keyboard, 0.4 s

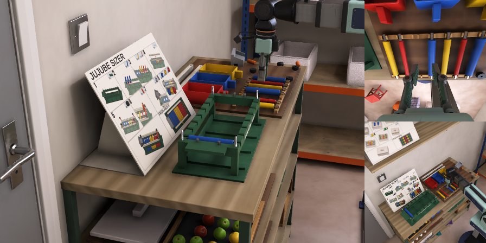R 270 586 1704, -2 100 -3, 31 4 95, 32. Base. Camera 1526, 0 41 91, 100 1 0

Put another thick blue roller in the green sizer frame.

> d3 f18 w6 i1 l1
